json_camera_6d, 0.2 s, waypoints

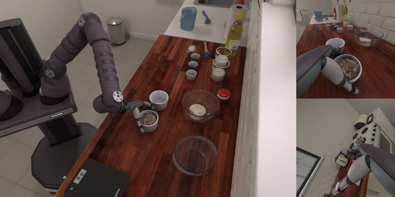R -556 10 641, 100 0 1, 1 84 -54, 114, tips 15 -24 137, 21 109 141, 4 109 141, -13 110 136, -28 111 118. L 2 110 992, 56 74 38, -47 66 -59, 109, tips 15 19 139, 21 -104 141, 4 -105 140, -13 -106 136, -28 -108 120. Camera 837, -5 -68 -73
{"right": {"position": [-0.556, 0.010, 0.641], "rotation": [0.004, -0.542, -0.840, 0.007, 0.840, -0.542], "gripper": 0.114, "thumb": [0.015, -0.024, 0.137], "index": [0.021, 0.109, 0.141], "middle": [0.004, 0.109, 0.141], "ring": [-0.013, 0.110, 0.136], "little": [-0.028, 0.111, 0.118]}, "left": {"position": [0.002, 0.110, 0.992], "rotation": [0.680, -0.149, -0.718, -0.473, 0.658, -0.585], "gripper": 0.109, "thumb": [0.015, 0.019, 0.139], "index": [0.021, -0.104, 0.141], "middle": [0.004, -0.105, 0.140], "ring": [-0.013, -0.106, 0.136], "little": [-0.028, -0.108, 0.120]}}

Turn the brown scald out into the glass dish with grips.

{"right": {"position": [-0.557, 0.009, 0.641], "rotation": [0.002, -0.543, -0.840, 0.008, 0.840, -0.542], "gripper": 0.114, "thumb": [0.015, -0.024, 0.137], "index": [0.021, 0.109, 0.141], "middle": [0.004, 0.109, 0.141], "ring": [-0.013, 0.110, 0.136], "little": [-0.028, 0.111, 0.118]}, "left": {"position": [0.003, 0.112, 0.994], "rotation": [0.686, -0.152, -0.712, -0.466, 0.659, -0.590], "gripper": 0.090, "thumb": [0.015, 0.006, 0.140], "index": [0.021, -0.092, 0.140], "middle": [0.004, -0.093, 0.140], "ring": [-0.013, -0.093, 0.136], "little": [-0.028, -0.095, 0.121]}}
